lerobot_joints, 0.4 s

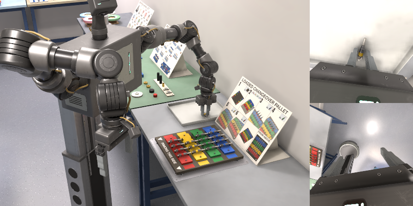R joints -26 134 30 107 -73 35 134, 451 -446 462, 0 0 -100, 0 -100 0, 110. L joints 47 82 -96 94 -42 -8 59, 277 606 18, 0 0 -100, 64 77 0, 24. Torso joints 932. Base. Camera 977 -1086 1107, -46 74 -49, 85 52 -1
{"right_j1.pos": -26.3, "right_j2.pos": 134.1, "right_j3.pos": 29.9, "right_j4.pos": 106.9, "right_j5.pos": -72.7, "right_j6.pos": 35.4, "right_j7.pos": 134.0, "right_grip.pos": 100, "left_j1.pos": 46.7, "left_j2.pos": 82.4, "left_j3.pos": -95.7, "left_j4.pos": 93.7, "left_j5.pos": -41.8, "left_j6.pos": -8.2, "left_j7.pos": 58.6, "left_grip.pos": 22, "t1.pos": 932.1, "forward.pos": 0.0, "left.pos": 0.0, "turn_left.pos": 0.0}

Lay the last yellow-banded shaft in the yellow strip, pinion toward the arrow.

{"right_j1.pos": -26.3, "right_j2.pos": 134.1, "right_j3.pos": 29.9, "right_j4.pos": 106.9, "right_j5.pos": -72.8, "right_j6.pos": 35.4, "right_j7.pos": 134.1, "right_grip.pos": 100, "left_j1.pos": 46.7, "left_j2.pos": 82.4, "left_j3.pos": -95.7, "left_j4.pos": 93.8, "left_j5.pos": -41.8, "left_j6.pos": -8.1, "left_j7.pos": 58.6, "left_grip.pos": 6, "t1.pos": 932.1, "forward.pos": 0.0, "left.pos": 0.2, "turn_left.pos": 0.0}
